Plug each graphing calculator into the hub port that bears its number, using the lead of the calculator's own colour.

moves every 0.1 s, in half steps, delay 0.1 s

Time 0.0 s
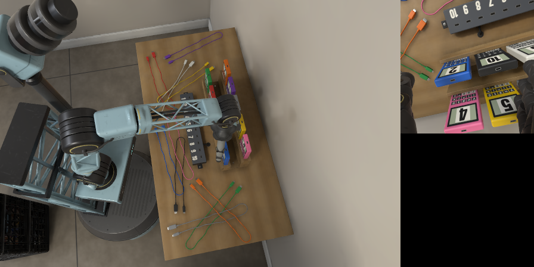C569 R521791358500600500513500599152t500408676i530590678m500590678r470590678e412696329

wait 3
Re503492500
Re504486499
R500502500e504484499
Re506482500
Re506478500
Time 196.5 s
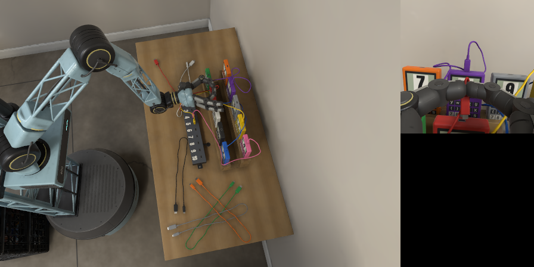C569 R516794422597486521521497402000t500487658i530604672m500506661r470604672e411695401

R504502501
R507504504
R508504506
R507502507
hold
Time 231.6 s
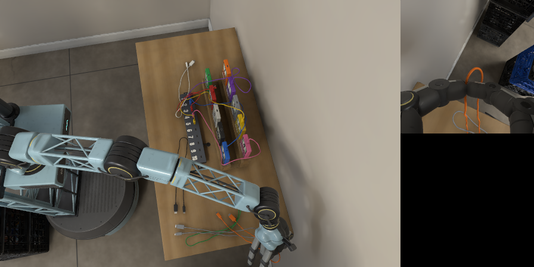C569 R570787246527580447417491445000t500488658i530602673m500507661r470603672e441718315

R489422511r500501499
R492434511
R494450508
R496464507
R496480504
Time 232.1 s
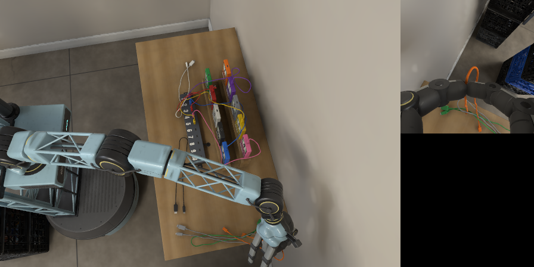C569 R568767249527580447417492445000t500488658i530604671m500507661r470605671e438709317

R497492503
hold
hold
hold
hold
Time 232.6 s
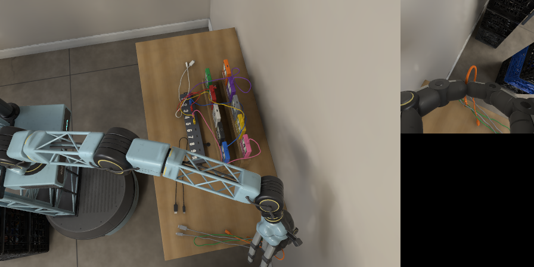C569 R567765249527580447417491445000t500488658i530604671m500507661r470605671e437708318

hold
hold
hold
hold
hold
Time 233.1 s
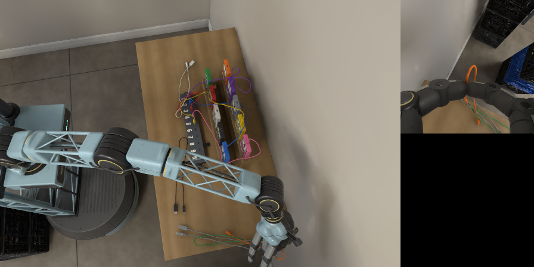C569 R567765249527580447417491445000t500488658i530604671m500507661r470605671e437708318

hold
hold
hold
hold
hold
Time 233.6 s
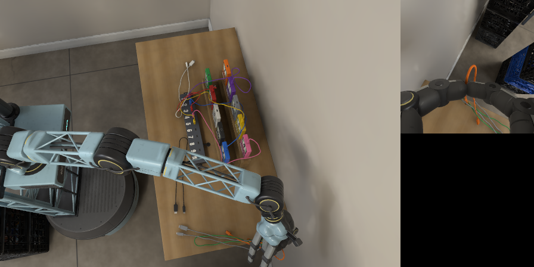C569 R567765249527580447417491445000t500488658i530604671m500507661r470605671e437708318

R494486508496500496500e490472510
R487476518493502493500
R476470538487502490500t500503498m500494496
R469478551483502489500r500499500
R463484559484502487500
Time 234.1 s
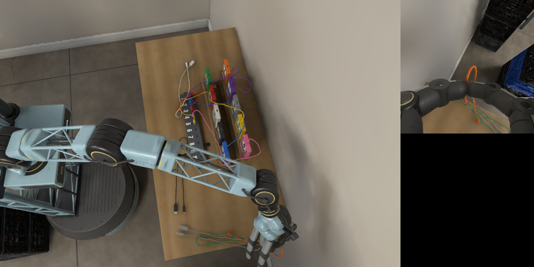C569 R565761253530576443416492446000t500488658i530604671m500507661r470605671e433698324

R458488562484502487500i500498501r500498502
R456492564486500489500t500504498i500495503m500493496r500496503
R456496569489498492500i500493504m500492495r500494504
R455498568490498493500i500493503e459462575
R456500566492498494500i500497502m500493496r500497501
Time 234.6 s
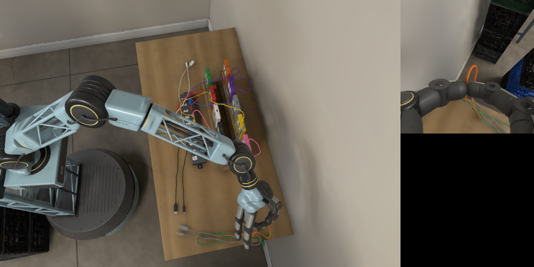C569 R554758270538564433416495447000t500488658i530600674m500507661r470601674e422681348

R458502565494498494500t500503498i500502499m500494496r500501499
R459502564497496497500r500501499
R462502558i500503498m500495497r500503498
R467502547499500501500i500504498r500504498
R476502538m500494496
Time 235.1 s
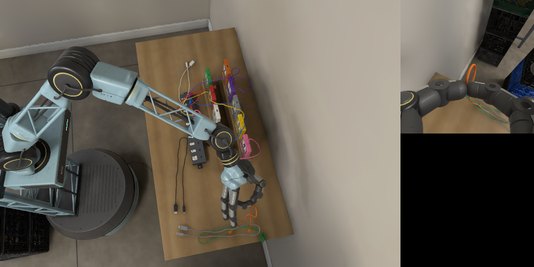C569 R543758287543559432417496444000t500488658i530600674m500507661r470599674e411673365

R482504530i500501500m500495497r500501500
R490502516i500501500r500501500
R496502504i500501499r500501499
hold
Ri500502499r500502499
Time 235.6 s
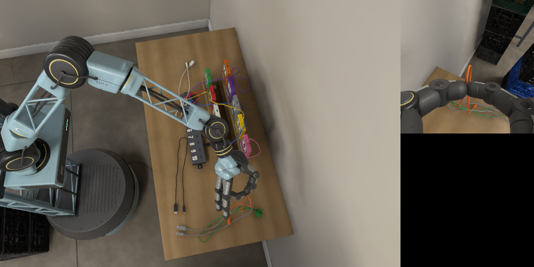C569 R539759294543559431417496444000t500488658i530603673m500507661r470603673e408673373

R500498500
hold
hold
hold
R503510494e507516521
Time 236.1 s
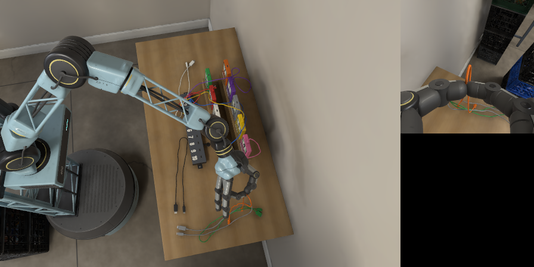C569 R539759294543559431417496444000t500488658i530605671m500507661r470605671e408673373

R506522486e516528530
R510536479e524538527
R513542467e530544521
R517544463499498499500e534548517
R517544463e534548514
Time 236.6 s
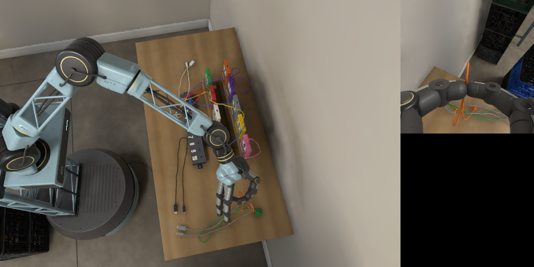C569 R541766289543559432417496444000t500488658i530605671m500507661r470605671e413681378

R516542462m500494496e534548508
R517540460i500499500m500495497r500499500e534548503
R518538459e534550500
R518538459e534550497
R520536460e534544486
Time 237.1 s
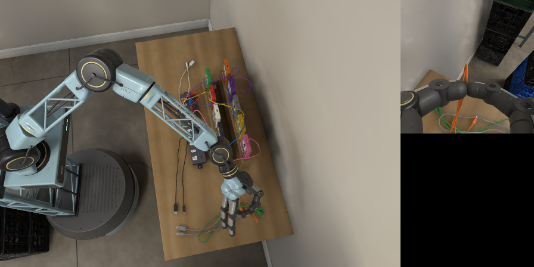C569 R546777279544558432417496444000t500488658i530604672m500507661r470604672e423694379

R521536462501502499500i500501500r500501500e531536477
R517530463
R516524470500500500500
R510518479
R506514486
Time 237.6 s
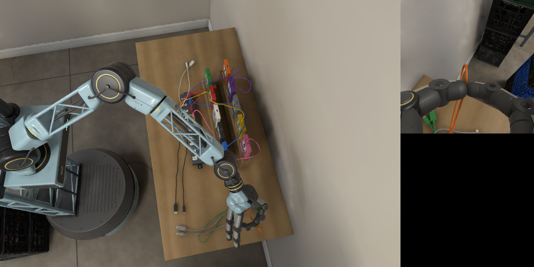C569 R551786269543559431417496445000t500488658i530605671m500507661r470605671e430704374

R501506493
Rr500500499
hold
hold
R499486499r500501500
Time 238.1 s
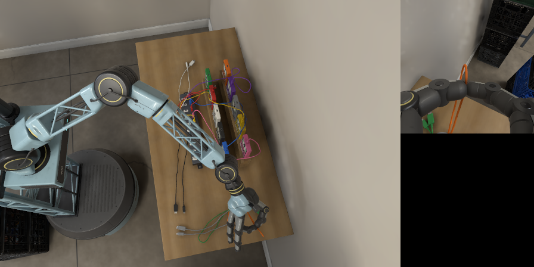C569 R552787267543559431417496444000t500488658i530605672m500507661r470604671e432705373

R497470497
R497452494
R496440490501500501500
R494436486504500504500
R494436480507500507500
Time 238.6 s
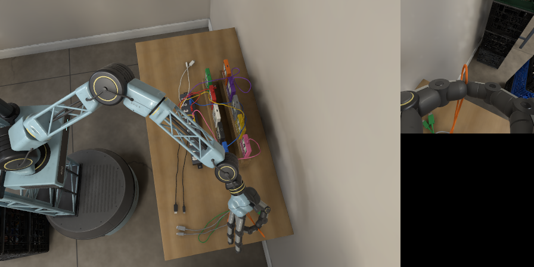C569 R551778266543559432417496444000t500488658i530605672m500507661r470605671e429699371

R496446467513502510500
R496460456517502514500
R496484445523500517500m500494496r500499500
R499510442523500517500i500499500m500493496r500498501
R499532445521500516500t500504498i500497501r500495502
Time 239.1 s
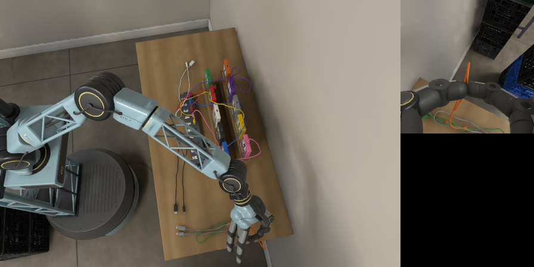C569 R549767255534573441417494444000t500488658i530605672m500507661r470604672e427688345

R500546455521498516500i500495502r500494503
R500550460518498513500t500503499i500497502m500495497r500497501
R499554465516500510500t500503498i500499501m500494496r500501500
R499562473514500508500m500495497r500501500
R499560476511500506500i500502499r500502499
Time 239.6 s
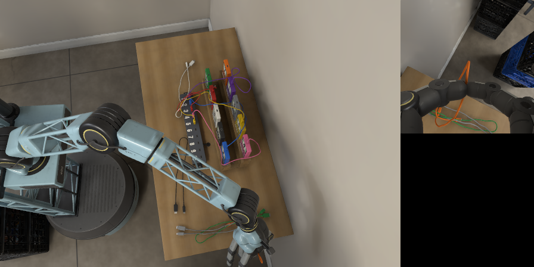C569 R549779245525585453418493443000t500488658i530601674m500507661r470600673e432695329

R499552482507500504500i500503498r500502499
R499542490506498503500r500503498
R499532496
R499520493i500502499r500502499
R499510496
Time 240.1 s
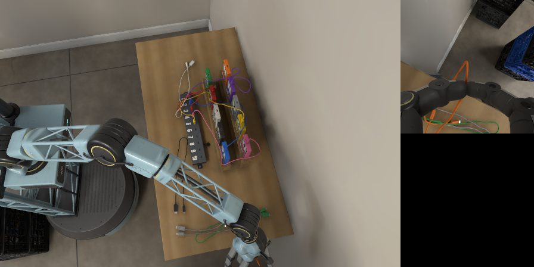C569 R549792241522589459419494442000t500488658i530603672m500507661r470603672e435702322

hold
hold
hold
R499484516e494486503
R499464533501502501500
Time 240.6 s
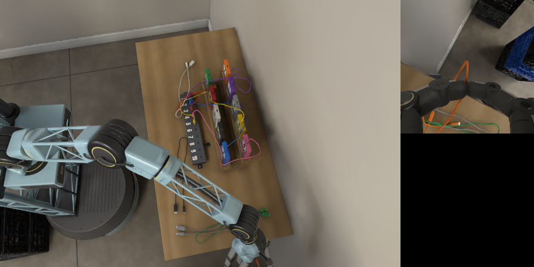C569 R549793240522589459419494442000t500488658i530605671m500507661r470605671e435702322

R494438551m500494496
R493420566m500495497
R492400591i500499500m500494496
R489390607i500497501m500493496r500498501
R483398613t500504498i500495503r500495503
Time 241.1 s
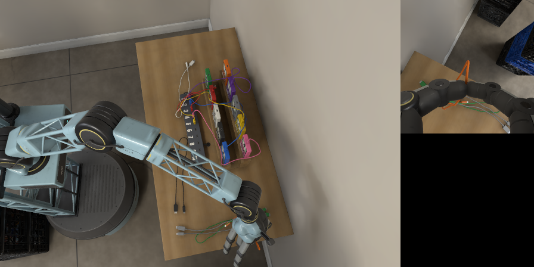C569 R547773259522589460418494443000t500488658i530604671m500507661r470605671e429691331

R477416613499500501500i500494503m500492495r500494503
R473442612t500505497i500494503m500491494r500494503
R467466612i500495502m500490494r500495502
R466486605r500496502
R467496598i500498501
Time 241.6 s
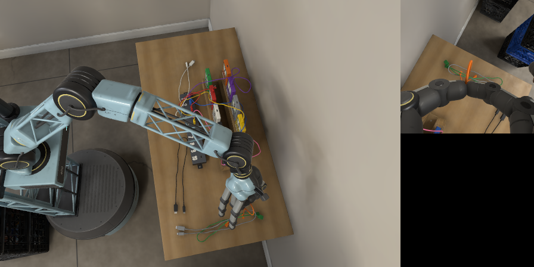C569 R539756292522589459418494443000t500488658i530596675m500507661r470596675e415674353

R473504586t500506497
R479510569
R489514540t500505497m500491494r500499500
R500516508t500503498m500494496
R514518472i500504498r500504498
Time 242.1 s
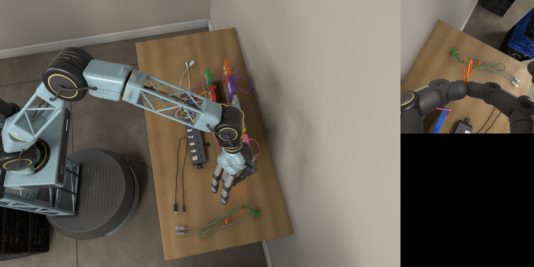C569 R535758307522589459418494443000t500488658i530595676m500507661r470594676e410671362

R525518443i500506497r500507497e530520462
R535518425i500507497r500508496
R538518417i500506497
R544522417r500503498
R545526415i500501500
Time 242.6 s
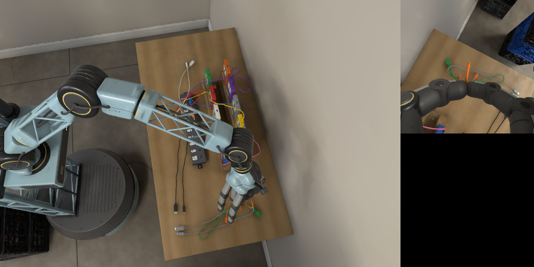C569 R543763290521589459418493443000t500488658i530603672m500507661r470602672e419678352

R547534414
R545538415i500498501m500493496r500499501
R545546415t500504498i500497502r500496502
R545552415i500496502m500491495r500494503
R544560422t500505497i500495502m500491494r500494503
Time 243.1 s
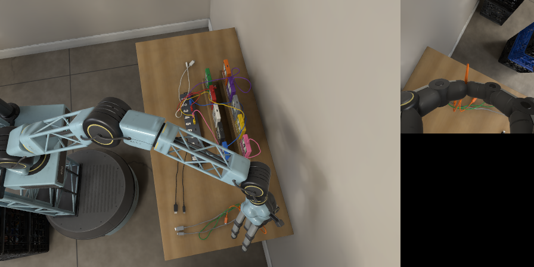C569 R555773267521589460418493443000t500488658i530602673m500507661r470601673e432695336

R541566431t500506497i500497501m500490494r500496502
R533568442i500496501r500497502
R527568453i500497501
R518558470
R511546483r500499500
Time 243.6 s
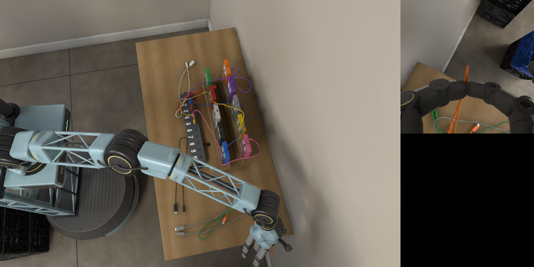C569 R564791250521589460418493443000t500488658i530595676m500507661r470596676e442718320

R504524493t500505497m500491494r500499500
Rt500503498m500493496
Ri500504499m500494496r500504498
Ri500506497r500507497
Ri500507497r500508496
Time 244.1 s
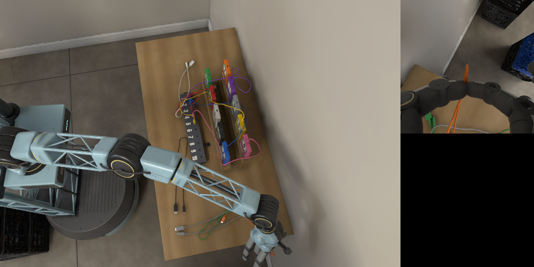C569 R565796249521589459418493443000t500488658i530598675m500507661r470596675e443722318

R500500503i500505497r500506497
R496504510i500504498
R493508518r500502499
R486510531
R480510540r500501499
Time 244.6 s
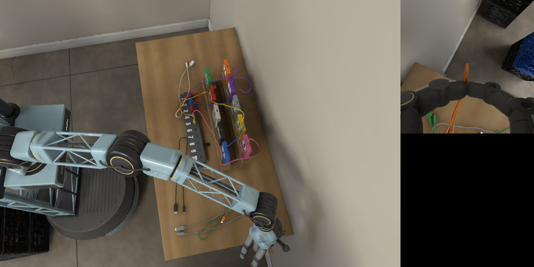C569 R564797251522589459418494442000t500488658i530604672m500507661r470604672e443720320

R477506545
R479504544
R482502538
R484500530
R489496523
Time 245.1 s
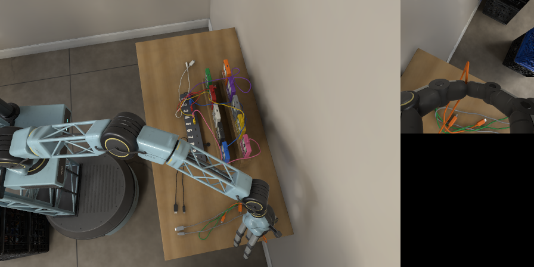C569 R559799263522589459418494443000t500488658i530604671m500507661r470604671e440710331

R492498514
hold
R500500503
hold
hold
R497486503499500499500
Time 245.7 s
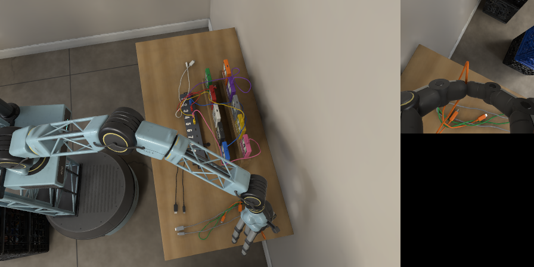C569 R558798265522589459418494443000t500488658i530604671m500507661r470604671e439708334

R496470504497500497500
R496452510492498494500
R494444511486498492500
R494440511482500487500
R493438507479500484500
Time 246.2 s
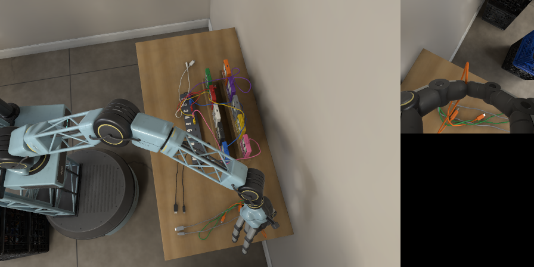C569 R557790267526585454419494442000t500488658i530604671m500507661r470604671e436701340

R494440506476500482500
R496442504475500480500
R497440500475500480500t500504498i500498501m500493496r500498501e480488571
R499442496476502482500i500495502m500492495r500495503e483496562
R500450492482502487500t500505497i500494503r500494503e489502548
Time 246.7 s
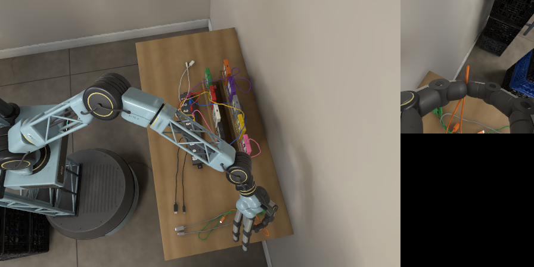C569 R556773268539568438418495443000t500488658i530604672m500507661r470604671e429694358

R501460493487500490500i500494503m500490494r500494503
R500470492i500495503m500491494r500495503
R501480493t500503498i500497501m500494496r500497502
R501488496i500502499r500502499
Ri500506497r500505497
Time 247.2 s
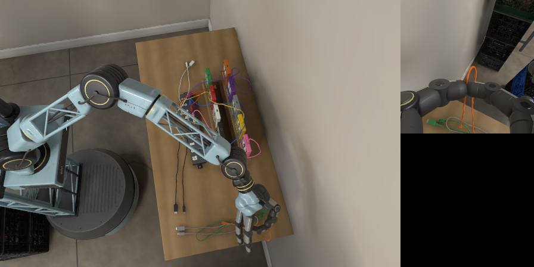C569 R556762265544559432417496444000t500488658i530596676m500507661r470596676e427693365

Ri500507497r500506497
Rr500505497
Ri500503498r500504498
Ri500502499
hold
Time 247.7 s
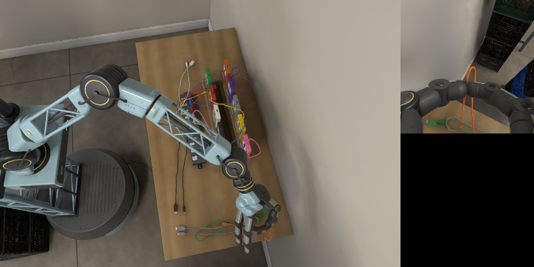C569 R556762265543559432417496444000t500488658i530603672m500507661r470603672e427693365

hold
R489490517
R477480537
R460464562
R451456578
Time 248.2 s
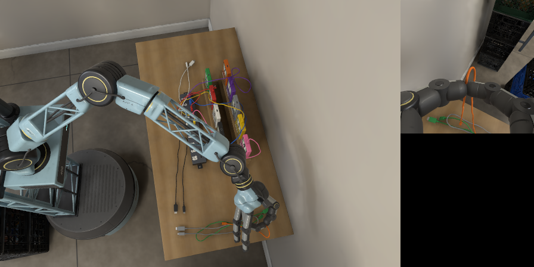C569 R554760269544559432417496444000t500488658i530605671m500507661r470605671e425690368

R451450578
R459450566t500504498i500498501m500493496r500498501
R475462542i500496502m500492495r500495503
R486476523499502501500t500505497i500495503r500493504
R494490508i500494503m500491494r500493503
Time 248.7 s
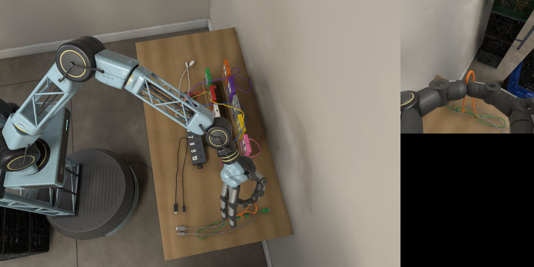C569 R543748287544559432417497444000t500488658i530603672m500507661r470603672e411680381

Rt500506497m500490494r500495502
Ri500497501
Ri500497501r500499501
Rr500499501
Ri500498501
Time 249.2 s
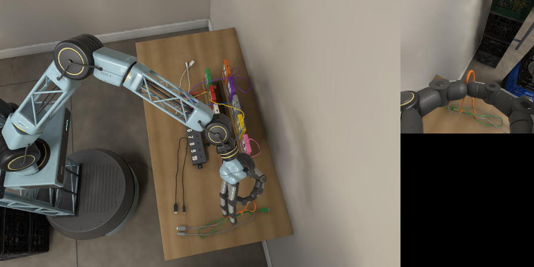C569 R542747288543559431417496444000t500488658i530596675m500507661r470596676e410680382

hold
R496498507
R490496521
R480492542e473488521
R467492566
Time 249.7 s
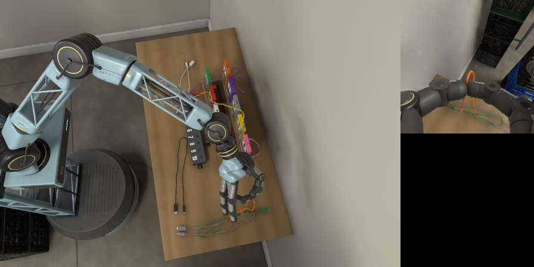C569 R541747290543559432417496444000t500488658i530595676m500507661r470595676e409680384

R462492578
R460492576
R469494557
R482498533
R493500516
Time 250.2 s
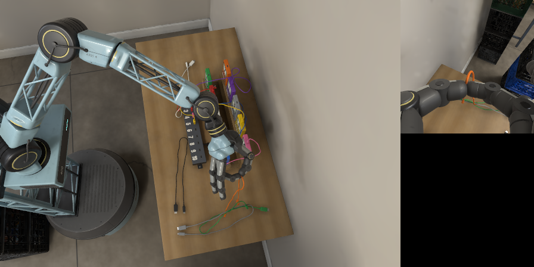C569 R532745308544558432417496444000t500488658i530594676m500507661r470595676e398677395

hold
hold
hold
hold
R500500500
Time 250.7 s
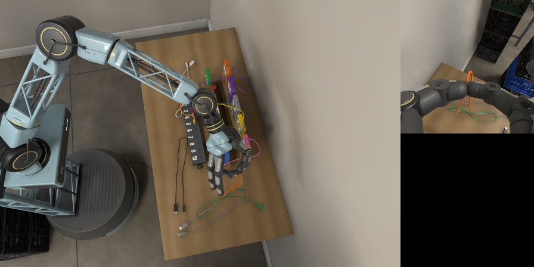C569 R532745310543559431417496444000t500488658i530594676m500507661r470595676e397677397

hold
hold
hold
R497508497494486489500
R497518494490472479500
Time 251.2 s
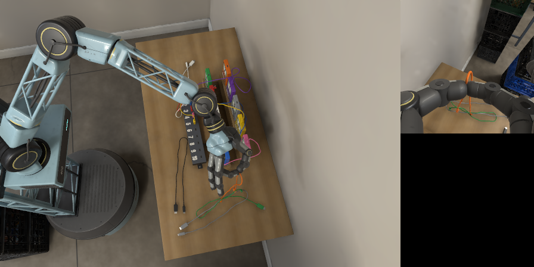C569 R532745310543559431417496444000t500488658i530594676m500507661r470595676e397677397

R494524494487466476500
R499528487487466476500
R501534479487468476500
R506534469487468476500e530556533
R513534459487468476500e547544499
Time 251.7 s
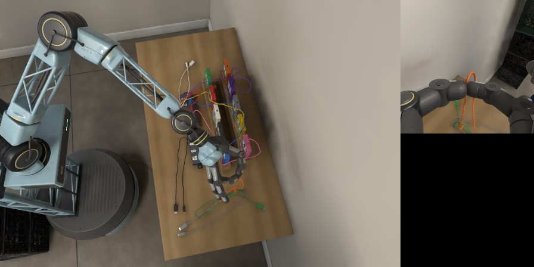C569 R532751307571540442436504423000t500488658i530594676m500507661r470595676e394684409

R517534443487470476500e564532467
R520538438489470477500e578532445
R525536432489468477500
R530536428487468476500
R533534425487468476500e603580419
